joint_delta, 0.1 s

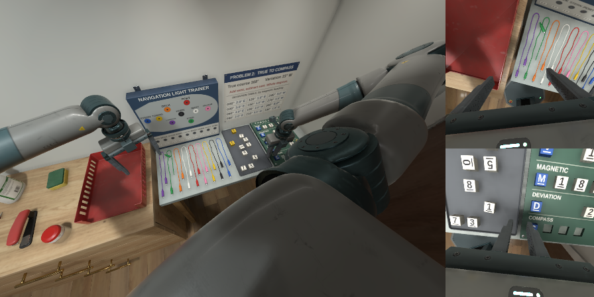R joints 45 97 -96 122 62 -46 62, 261 -561 57, 1 0 -100, -44 -90 0, 33. L joints 86 14 -95 98 -95 84 -95, 559 -21 223, 0 0 -100, 0 -100 0, 128. Torso joints 854. Base. Camera 107 -52 749, 43 -39 -81, -67 -74 0

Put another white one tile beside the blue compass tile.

R521431535517488418601500 B500500500
